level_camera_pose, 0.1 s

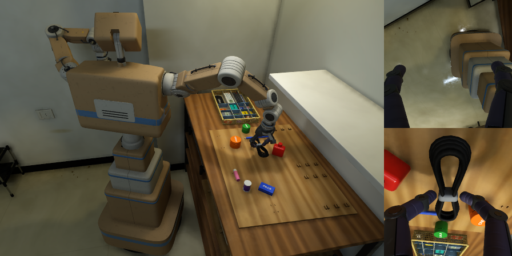R 344 802 929, -2 97 24, -98 3 -21, 35, tips 0 -26 146, 0 26 147. L -530 717 1413, 0 100 0, 98 0 -20, 126, tips 0 75 146, 0 -74 147. Base. Camera 882, 1 60 80, 100 -1 0
R586701482498597524402503479035t500500500i500500500 L367679603500600500598500480126t500500500i500500500 B500500500

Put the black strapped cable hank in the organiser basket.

R580698494500598521401504483020t500514496i500480493
